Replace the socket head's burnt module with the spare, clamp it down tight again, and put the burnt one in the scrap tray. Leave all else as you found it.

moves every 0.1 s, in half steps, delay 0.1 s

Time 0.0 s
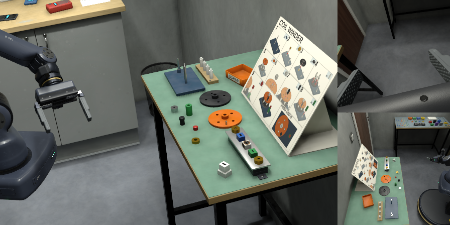C530 R409693577537552423412493453110e334602599

hold
B503501500
B512505500
R502500499 B523511500
B535516500
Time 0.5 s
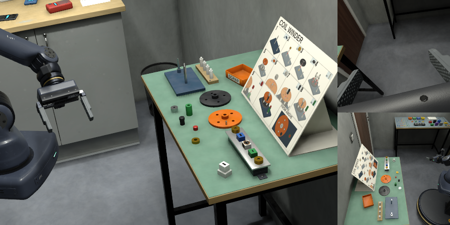C530 R412693578537552423412493453110e336602600

B544520499
B552523499
B556525500
B558526500
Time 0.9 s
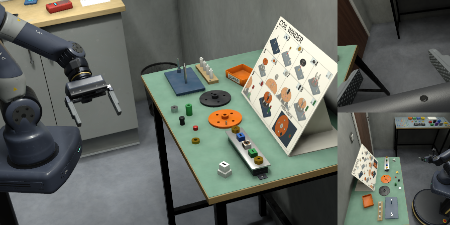C530 R430693582537552423412493453110e355602604

B557525499
B554524499
B550522500
B543519500
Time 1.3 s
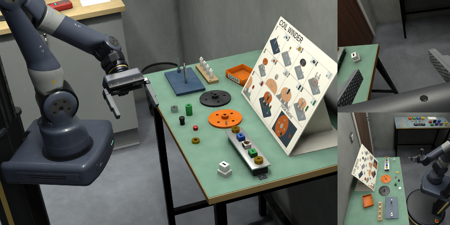C530 R460693589537552423412493453110e381602610

B534515500
B523511500
B511505500
hold
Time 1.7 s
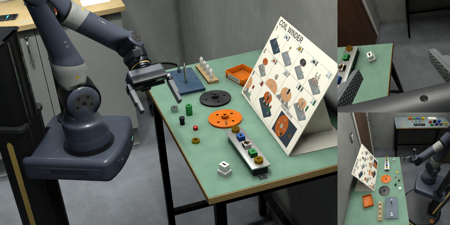C530 R474693592537552423412493453110e397602614

hold
hold
hold
R507504501508512489460
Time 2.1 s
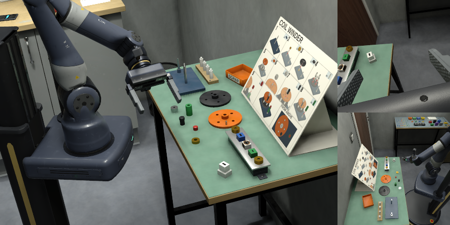C530 R473693592537552423412493453110e398602614

R512506503518526478460
R521510503528542466460
R529516504537558453460
R535518508540570445460
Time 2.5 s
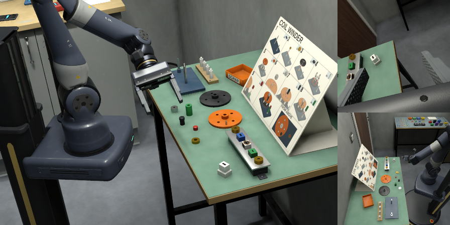C530 R477695593529558424404517476084e403601617

R536518510539574443460
R536518510538578444500
R536518510536580445500
R538518510531582445500
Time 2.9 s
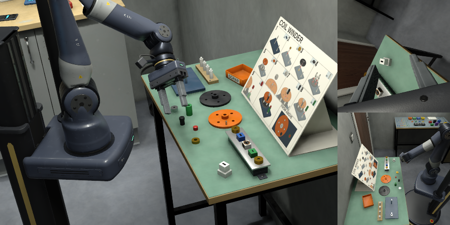C530 R485699595514571431424553538048e414601621

R539516512529584446500
R538514510527584449500
R538514510528586451500
R541514511526588452500
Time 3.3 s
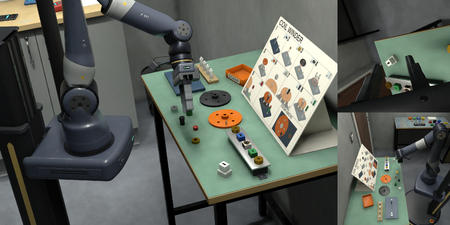C530 R493702598503581442487558580039e425602622

R541510511523590456500
R544510512522594458500
R545510511521594461500
R545512511520594464500
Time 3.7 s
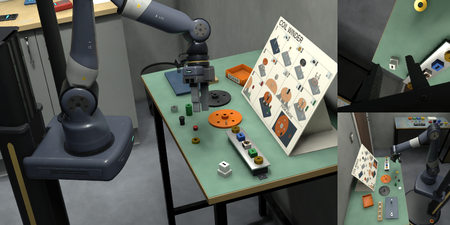C530 R503705601496590458558537572039e435604622

R545514510519596466500
R545516510518598469500
R547516511517596472500
R549518510518598473500
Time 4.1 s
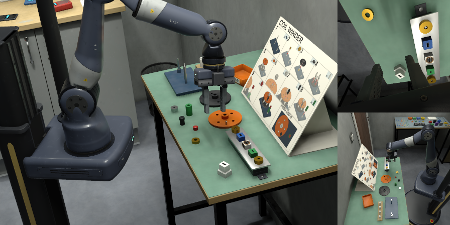C530 R513708603494597475598511516039e444607620

R548520508517598476500
R548524508519596480500
R546530507519590484500
R536542505515572490500
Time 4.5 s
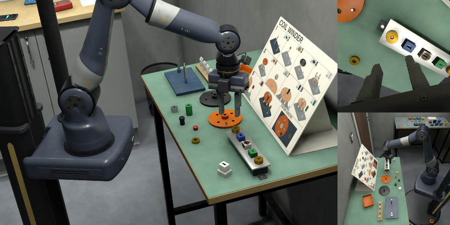C530 R524713606497600492585498447039e452611617

R524552504512552492500
R512548503506528495500
R504538500502510499500
R500518500500502500500
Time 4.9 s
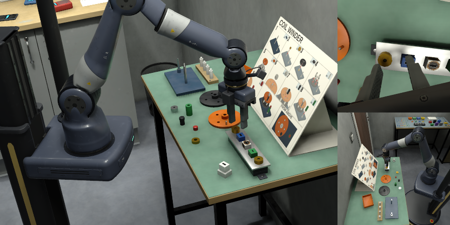C530 R529723606500600500563500422039e460615614

R497504499
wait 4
R497498499
hold
R497498499
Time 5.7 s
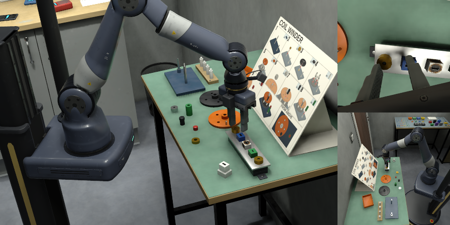C530 R529725606500600500562500422039e462616614

hold
R497498499
hold
R494502505500500500494
R488506517
R488512521
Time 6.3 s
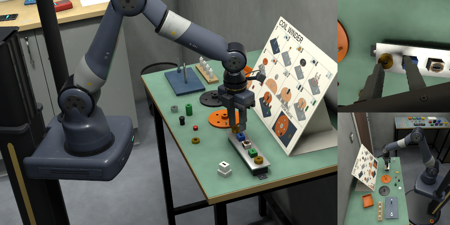C530 R528725607500600500562500422033e461616614

R493520512
R495524504502500499500
R497518499
R497508499
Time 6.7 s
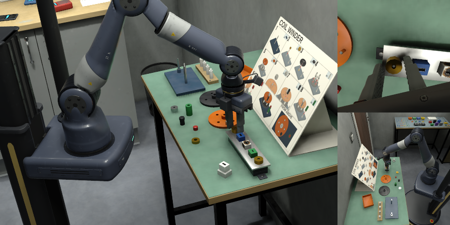C530 R526730610500600500563500422033e462617616

hold
hold
R499500498500500500466
hold
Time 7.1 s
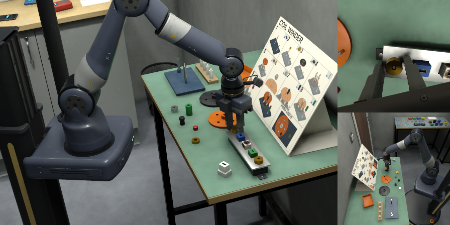C530 R526730610500600500562500422033e463617615

hold
R498498501
hold
hold
R498498501500484500500
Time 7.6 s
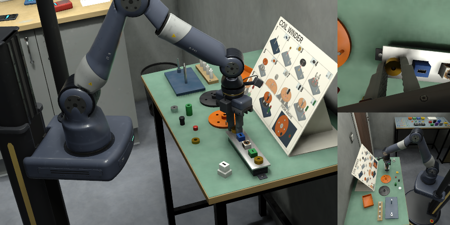C530 R526730610500600500562500422023e463617615

R498496501500464500500
R498496501500432500500
R498496501500404500500
R498496501500392500500
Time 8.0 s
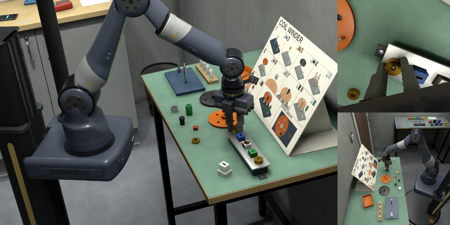C530 R527730610500600500586500450023e463617615

R496496502500388500500
R496496502500388500500
R496496502500388500500
R496496502500388500500
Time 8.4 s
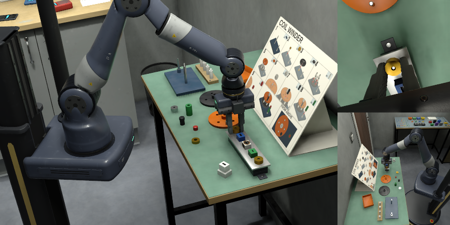C530 R527730610500600500598500520023e463617615

R494496501500388500500
R494496501500388500500
R494496501500386500500
R494496501498386501500
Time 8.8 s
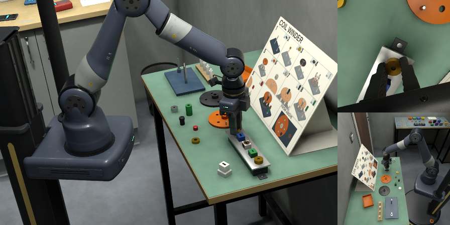C530 R527730610500600500553500585023e463617615

R494498501498388501500
R493498499498388501500
R493498499498388501500
R493498499498388501500
